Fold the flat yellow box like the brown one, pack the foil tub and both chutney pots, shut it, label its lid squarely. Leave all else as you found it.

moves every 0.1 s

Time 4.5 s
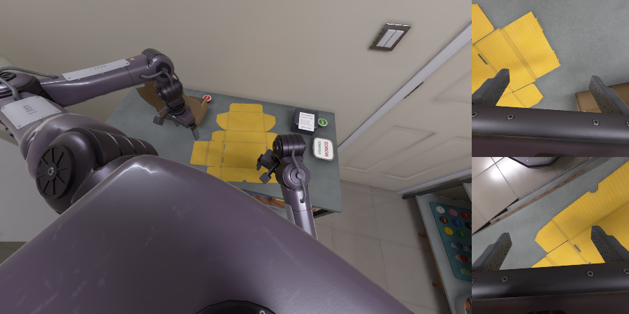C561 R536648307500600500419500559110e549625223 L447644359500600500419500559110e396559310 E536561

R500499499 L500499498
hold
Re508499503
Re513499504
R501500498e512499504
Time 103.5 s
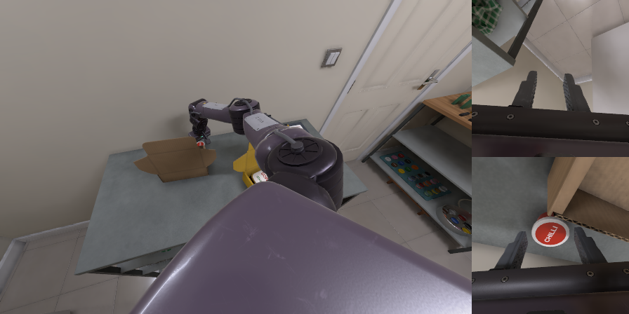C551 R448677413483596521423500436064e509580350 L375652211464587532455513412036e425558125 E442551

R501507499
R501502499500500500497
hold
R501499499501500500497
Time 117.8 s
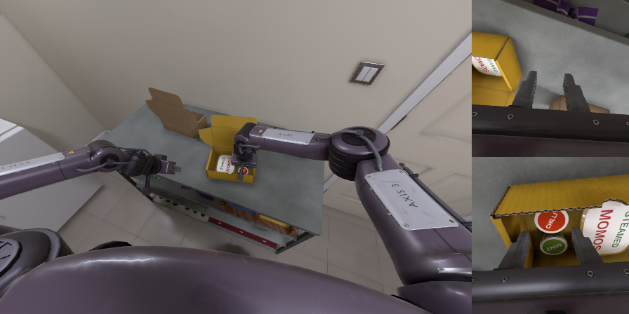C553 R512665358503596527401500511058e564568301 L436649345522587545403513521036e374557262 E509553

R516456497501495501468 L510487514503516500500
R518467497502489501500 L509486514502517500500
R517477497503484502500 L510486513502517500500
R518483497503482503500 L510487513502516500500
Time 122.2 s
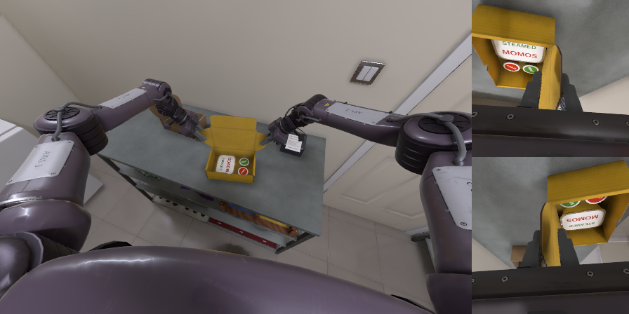C553 R531643377445582517472502404020e588555295 L464643385558582503498498600020e413564311 E509553

R499498492500518501497 L500497492500482500500
R499500494499517500500e510502493 L502499494500482500497
R499500496499517500497e507500495 L503499495499482499500
R499500496500517500500 L503499495499482499497
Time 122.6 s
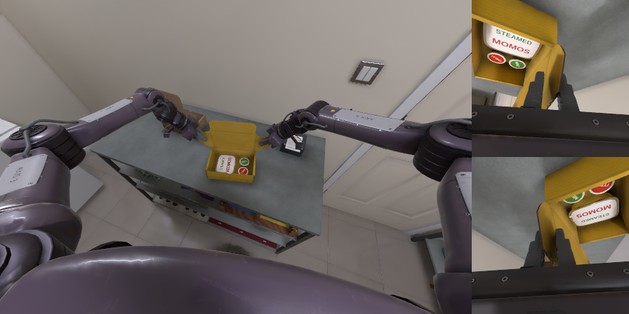C553 R531643376452582530447501415014e596555291 L465642383555582518470499595014e401568302 E509553

R498498495500518501497 L502499494500482500500
R497498495500518501500 L503499493500482500497
R498498495500517500497 L504499493500482500500
R497499495500517500500 L504498495500482500497
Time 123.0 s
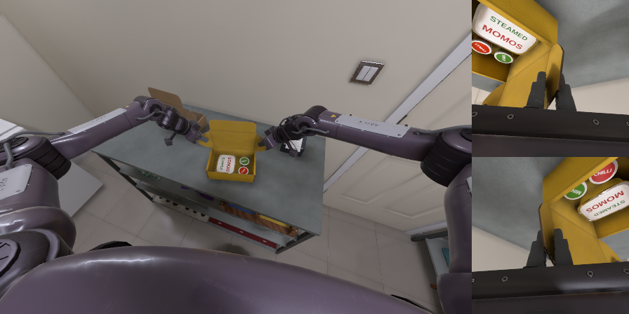C553 R530642374461582542427500432009e600556289 L466642381548582532445500584010e395571296 E509553

R497499497500518500497 L504499495500482500500
R496499496500518500500 L504499496500482499497e498501497
R497499496500518500500 L504499495500482500500
R497500496500517500500 L503499495500482500500
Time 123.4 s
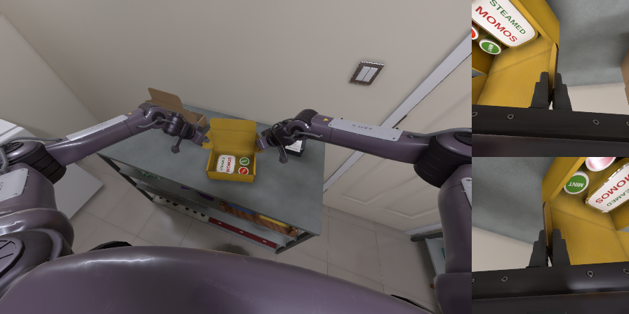C553 R528643373474582551411500454005e599559290 L467643380538582543425500566005e392572294 E509553

R497500496500517500497 L504499495500482500500
R496499497500518500500e487504508 L505498496500482500497
R497499498501518501500e485503508 L505499497500482500500
R497499498501518501500 L504499497500482499500
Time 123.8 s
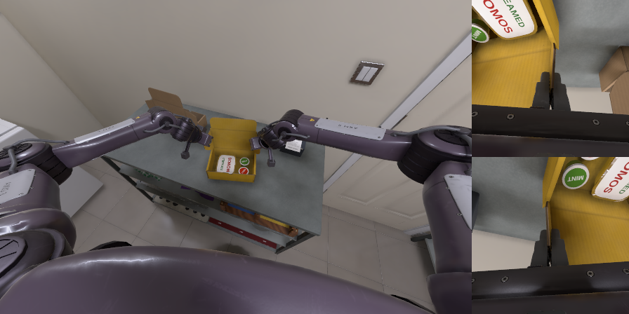C553 R526643373489582556402501479003e593560293 L469643379524582552410499543003e394574294 E509553

R497499498501518501500 L504499497500482499500
R497500498501518501507 L505499497500482499500
R496499498500518501500 L505499497500482499507
R496499499500517501500e475505509 L506499498499482499500
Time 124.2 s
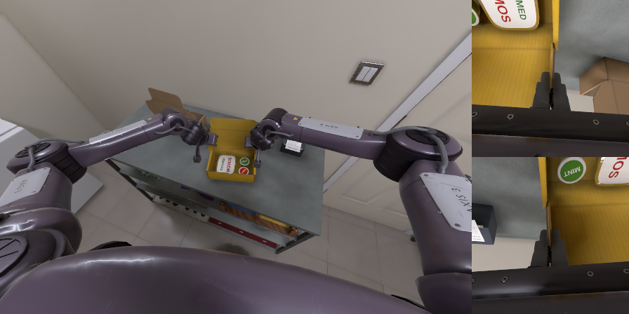C553 R524643373503582557400500506002e585563296 L471643378510582557401500517003e398577298 E509553

R496500498501516500500 L506499497500483499500
R497503493504510500500 L504502492504490499500e506503504
R498506486508503499500 L501506485507497499500
R498509481508499499500e508513495 L500509481508500498500
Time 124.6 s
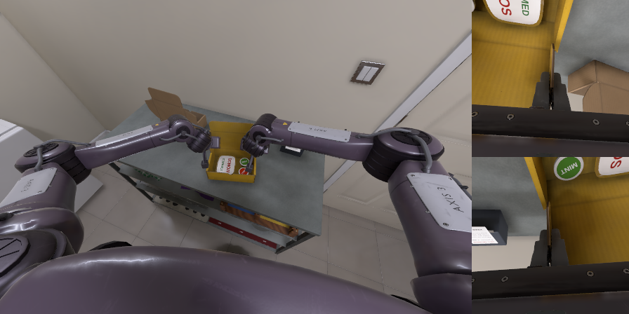C553 R522644369511577563402499518003e581565297 L471644375503577564400501504003e400578298 E509553

R498512481507499500500e509518493 L500512481507501498500
R498514484508499499500e508520493 L500514483507501498500
R498516486508499499500e507518493 L500516485507501498500
R498517487507499499500e504513495 L501518486507502498500
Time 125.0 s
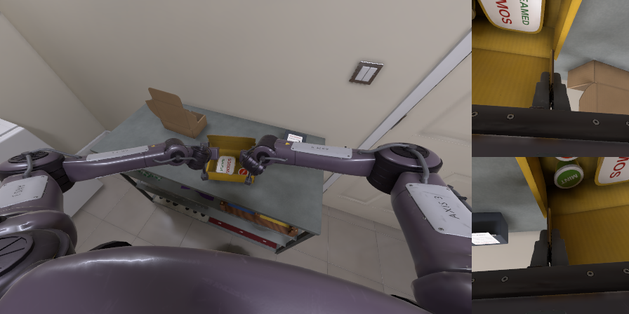C553 R521649364510568573402496517003e586573295 L471649370505568573400503504003e394579294 E509553

R498518489507499499500e500505499 L501519488507502498500
R498519491507499499500 L501520489507502498500
R499518492507499499500 L500519491507502499500
R499512495 L500513494
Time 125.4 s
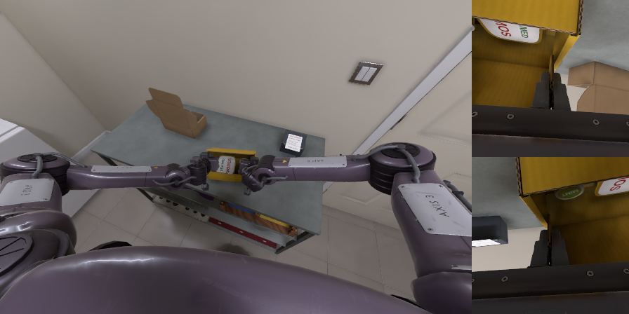C553 R521656361509558581401494516003e585573295 L471656366507558581400504506003e394579293 E509553

R500505498500500499500
L501503498
hold
R500501500499500499490 L501503498499501500517
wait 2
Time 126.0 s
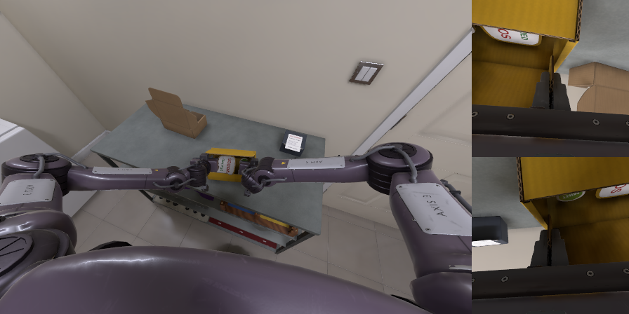C553 R521656360510558581401495516003e584573295 L471656366507558581400505506003e394579293 E509553

hold
hold
L501499499
L500497497
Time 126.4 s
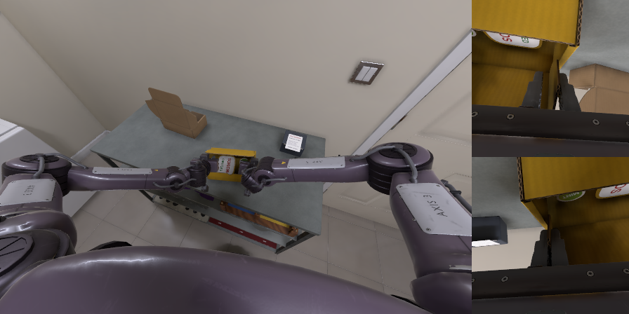C553 R521656360510558581401495516002e584573295 L471657365508559580400505506020e394580292 E509553

L499487487
L498476477
L498471472
L495472473
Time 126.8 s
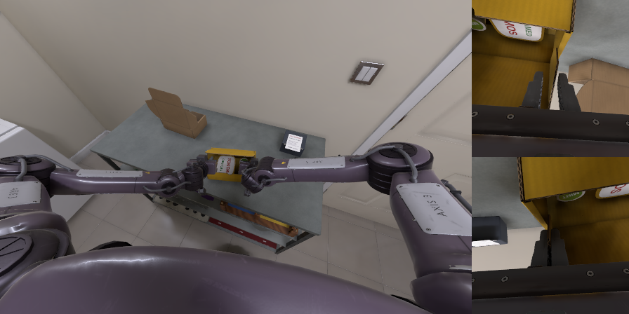C553 R521656360510558581401495516002e584573295 L470648357508559580400505506020e389576288 E509553

L481480483
L469486496
L473483506498500500500
L484476512496501500500e491481489
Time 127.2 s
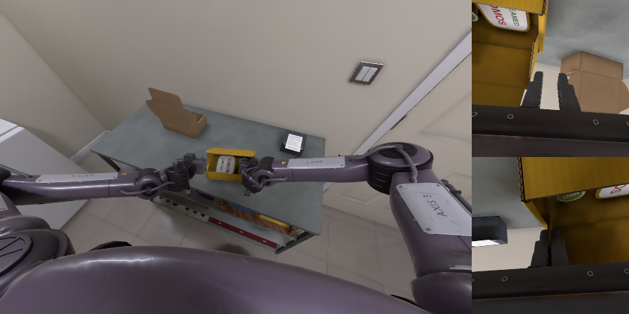C553 R521656361510558581401495516002e585573295 L460640355508560580400505507020e381568278 E509553

L494472515494501501500e498484503
L501472515493501502500
L508475511491501503540
L521480503490500503540
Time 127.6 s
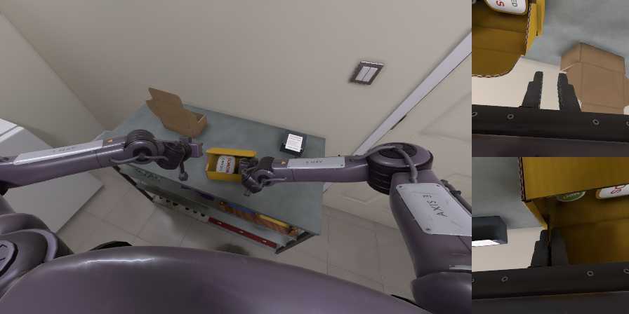C553 R521656360510558581401495516002e585573295 L460628361509568573400504508020e382564282 E509553

L533484495490500503540
L539489490490501503540
R501501499499501500518 L541493486490501502540e543499543
L542495484490501502540e546489540
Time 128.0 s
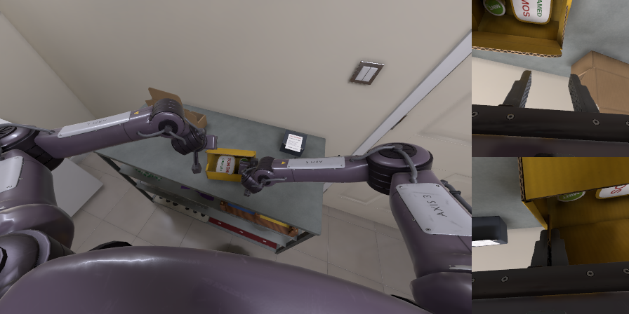C553 R521656360510558581401495516002e584573295 L475623358507578562400502509058e397564301 E509553

L540498485491501503540e544479536
L534504489492501502540e538476526
R501499498500500500500 L524507492493501502529e528484517
L512504494e515493508
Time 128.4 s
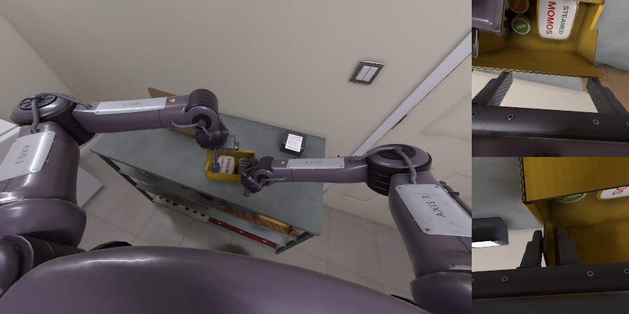C553 R521657360510559580401495516020e584574294 L489624353505585552401500510109e413556312 E509553

R499494494e504502498 L503501496e504498502
R497484483e512507494
R497475474e518512489
R497470472e519519483
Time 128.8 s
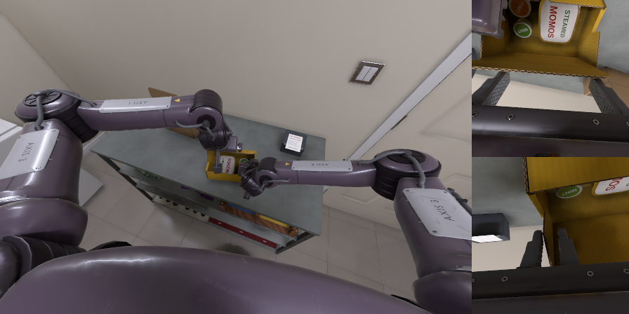C553 R520651354510559580401495516020e589576291 L490625353505586551401500511110e414555312 E509553

R507474473e522518481
R528482479e530496483
R541490488498499501480e537475484
R540498495492498505500e537471481
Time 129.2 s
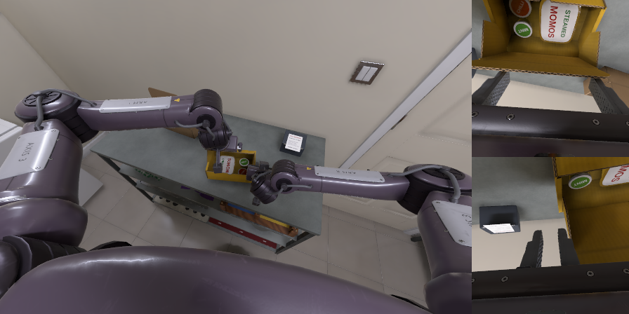C553 R530643345509560579401495516020e602576284 L490625353505586551401500511110e414555313 E509553

R531504503486496507500e530480480 L501502496499500500500
R520509513484496508500e519487488 L500510489496500500500e503497502
R511512521484496509500 L500518483493500501500e506493503
R502513525485495509500 L500522480491500501500e508492504
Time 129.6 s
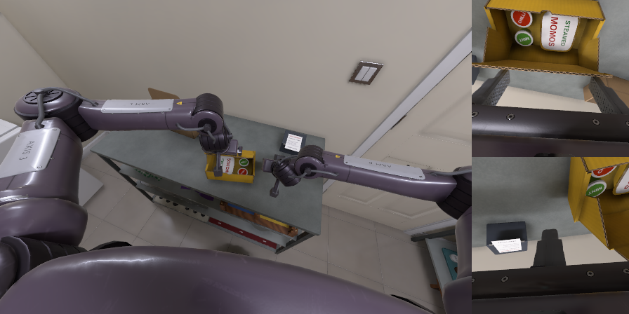C553 R539647351497577564402486512000e610569278 L490629349505588547401500511110e415554313 E509553

R498514527485495508500 L501526480489500501500e509499505
R495514527484496508500 L502528481487500501500e508508504
R493514525484496509500 L503529482487500501500e508514504
R488514523485495509500 L502530485488500501500e510514503
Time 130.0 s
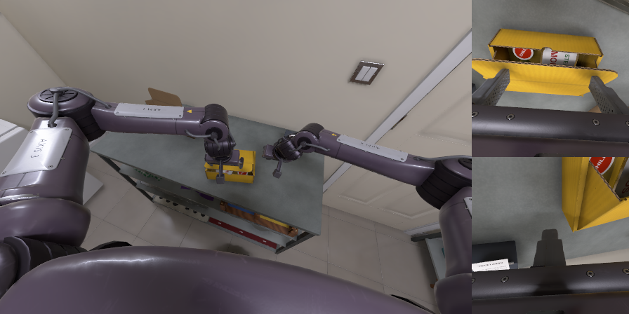C553 R538653363483588544403476510000e604570284 L491641341503595530401500510110e418556314 E509553

R482515519485495508500 L503530487488500501500
R476514512485496508500 L504529489488500501500
R476514506487497507500 L503528492490500501500
R485512502493498504500 L503524494493500501500
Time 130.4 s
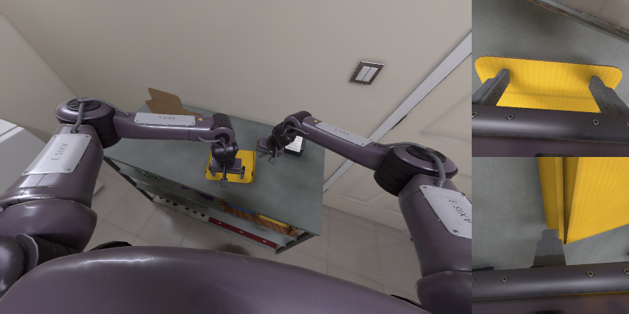C553 R529660369470593522406467510000e588573293 L492654337501599513401500510110e423562315 E509553

R494512499 L502517496496500500500
R499513498 L502507497498500500500
R500511498 L501501498
hold
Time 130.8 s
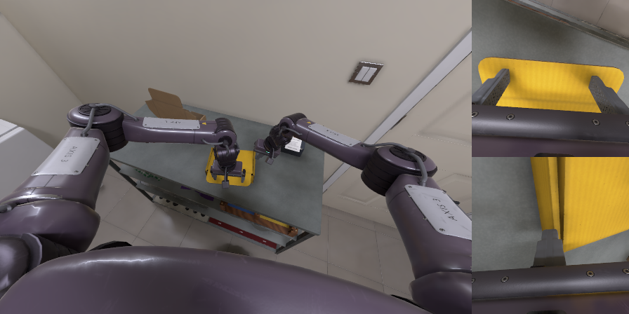C553 R527663371468592521407465510000e584575295 L493659337501600509401500510110e425565317 E509553

hold
hold
hold
hold
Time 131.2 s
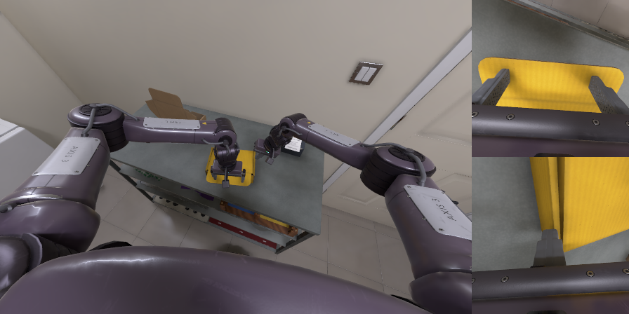C553 R527663371467592521407464510000e584575295 L493659337501600509401500510110e425565317 E509553

L499500503
hold
hold
hold
L500504500
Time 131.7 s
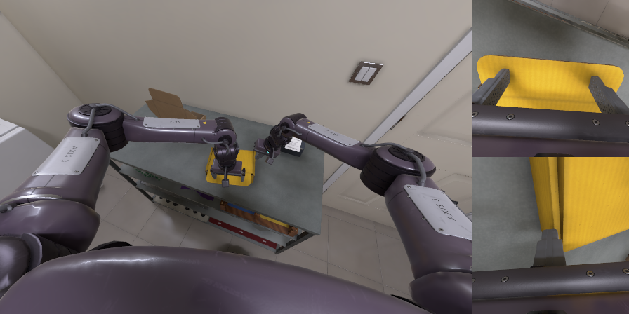C553 R527663371467592521407464510000e584575295 L493659338501600509401500510110e425565317 E509553

L499508499
L498513492499500500500
L498516484498500500500
R501510498 L498517481498500500500
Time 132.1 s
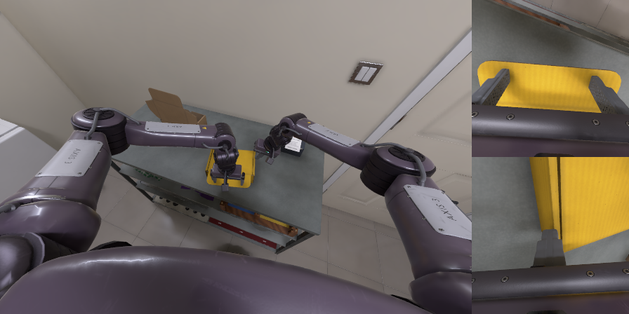C553 R527663371467592521407464510000e584575295 L492664335501600508401500510110e425568316 E509553

L497518482497500500500e502508499
L498522487
L499522495
L500515500499500500500
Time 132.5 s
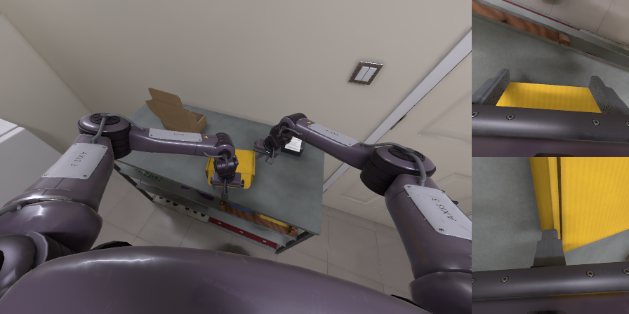C553 R527663371467592521407464510000e584575295 L492671330501600506401500511110e426571316 E509553

L500505504
L501498508
L501495513
L502489517
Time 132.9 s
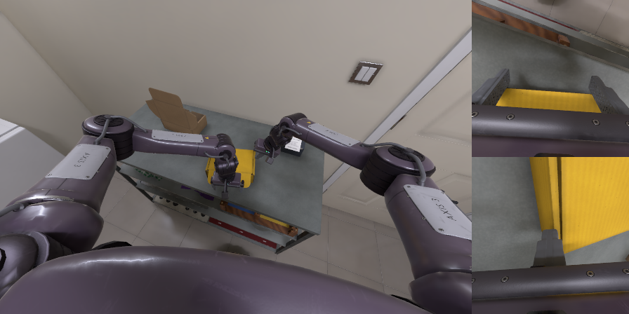C552 R527663371467592521407464510000e584575295 L492672332500600505401500511110e427572316 E509553

L503484520
L504479523502499499500
L505477524504499499500
L505480521505499499500
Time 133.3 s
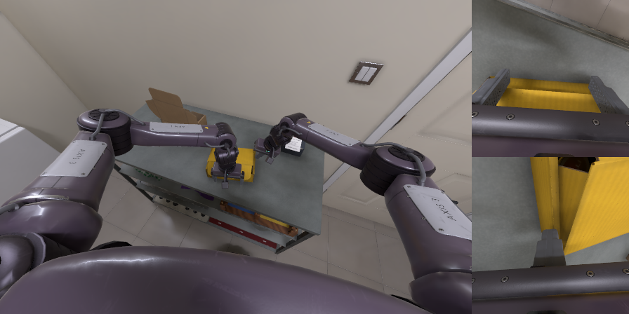C553 R527663372467592522407465510000e584575295 L493665339501600506401500512109e427568317 E509553

L504485520505498499500e504489503
L504491526507498499500
L504496526508499499460
L502496503506499499460
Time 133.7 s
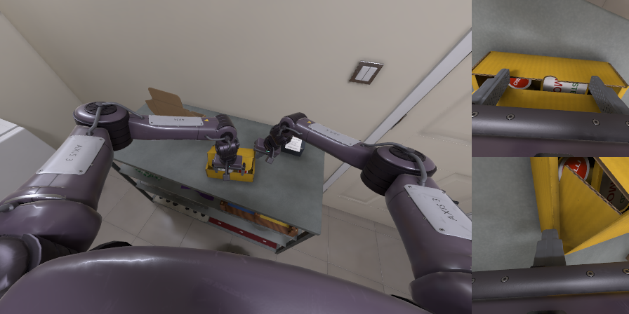C553 R527663371467592522407464510000e584575295 L494661348501599515401500511109e428564318 E509553

L499493476503499499460
L496484462503500500500
L495476462504501500460
L497470477504506501470e493484499
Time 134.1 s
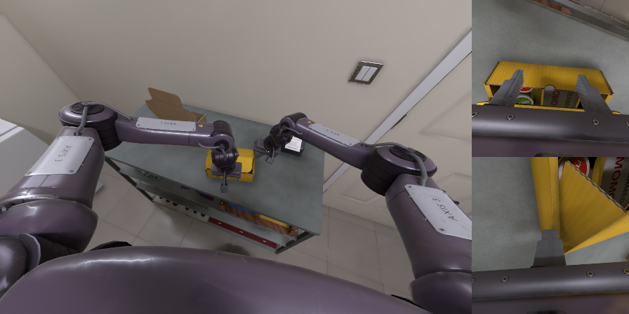C553 R527663371467592522407464510000e585575295 L493654335502598521401500511066e422563316 E509553

L499467494503511503500e497478502
Re494503501 L501468507503514504500e502471502
L502472514504515504500e503472501
L502478522504515504500e502479500
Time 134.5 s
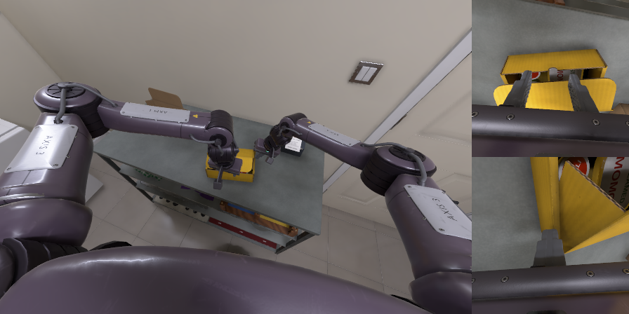C553 R527663371467592522407464510000e584575295 L493641337503596526405494530050e421552316 E509553

L502485526504517504500
L502492518503530508500
L501498506502544513500
L500500501502550516500e507489501
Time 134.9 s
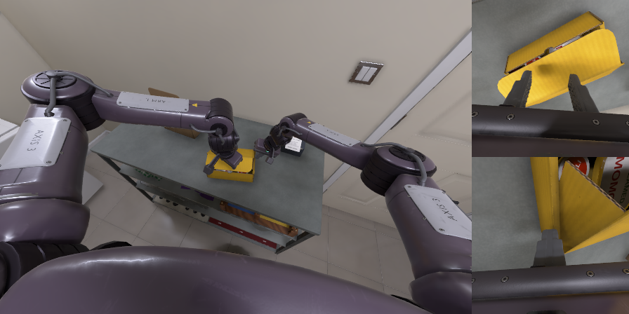C553 R527663371467592522407464510000e585575295 L493637344503596529429482568050e422547316 E509553

L500500500502551516500
L500500499502551516500e506487500
L500500499502548514500
L500499500501530509500
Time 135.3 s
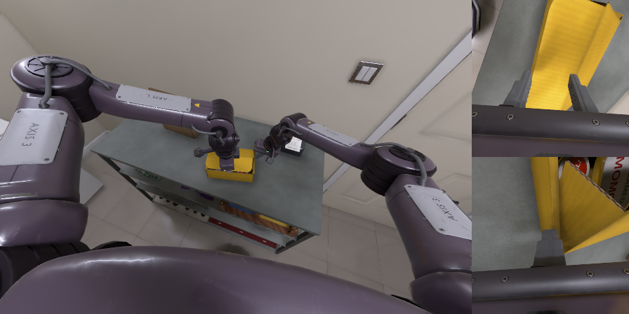C553 R527663371467592522407464510000e584575295 L494637344503595529501470596050e424542316 E509553

hold
hold
hold
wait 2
L500500498
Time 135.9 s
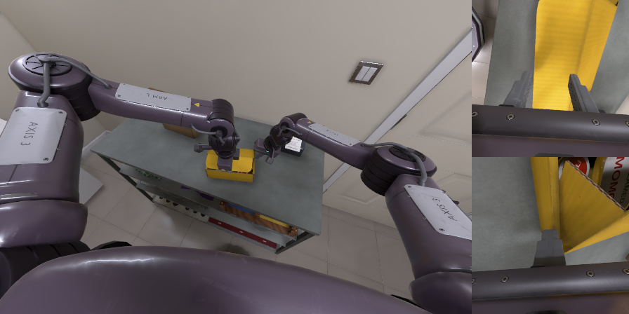C553 R527663371467592522407464510000e584575295 L494637344503596529510471595050e424541316 E509553

hold
hold
hold
L500509514502501500500
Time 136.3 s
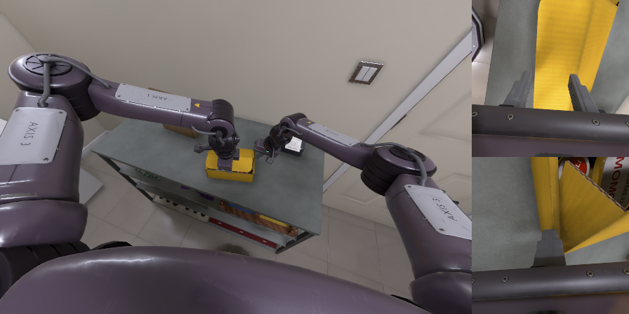C553 R527663371467592522407464510000e585575295 L494637344503595530510470595050e424541316 E509553

L500519528503502500500
L502522530501502500500
L503521526497501500500
L503518523494500500500e516509505
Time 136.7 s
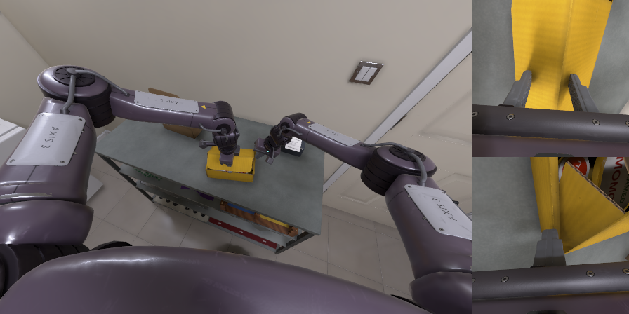C553 R527663371467592522407464510000e585575295 L494647356504596528512472595051e428547318 E509553

L502517520493500501500
L501517511
L500518502501500500500
L499517496503500499500
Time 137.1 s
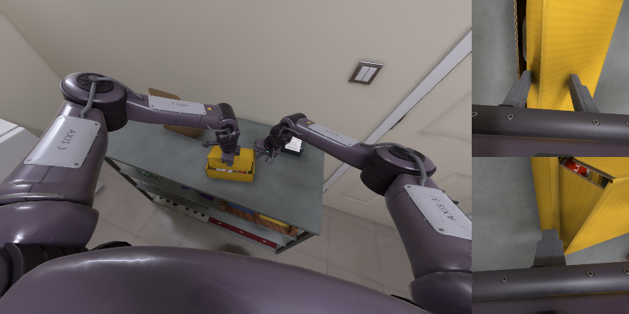C553 R527663372467592522407464510000e584575295 L495654360503597524512476596051e432550319 E509553

L499514493
L498510486498500501500
L497507480494500501500
L497510480493500501500
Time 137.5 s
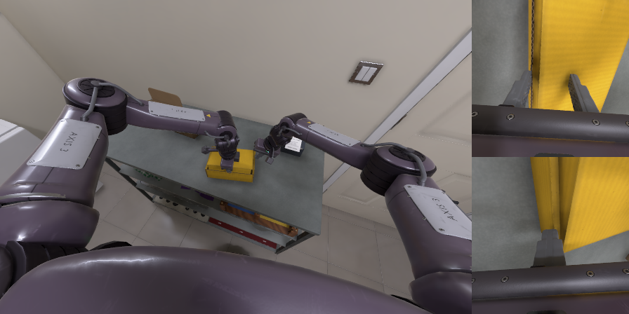C553 R526663371467592521407464510000e584575295 L494658353503598520512480597050e431553319 E509553

L498514485494500501500
L499517491495500501500
L500516495
L500510498498500500500
